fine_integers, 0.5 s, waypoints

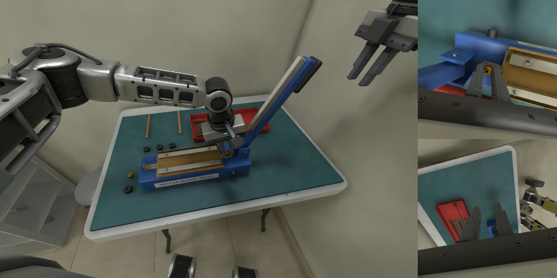R 532 -284 324, 0 0 -100, -94 -34 0, 24. L 439 4 105, 7 -19 -98, -28 94 -20, 15. Base. Head 9 47. Camera 119 13 495, 67 11 -73, 16 -99 0
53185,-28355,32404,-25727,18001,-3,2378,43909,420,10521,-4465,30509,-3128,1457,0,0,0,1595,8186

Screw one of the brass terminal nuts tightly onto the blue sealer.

53159,-28390,32366,-25725,18009,-4,2378,43903,419,10425,9721,28341,-2440,0,-1,6,0,1574,8162
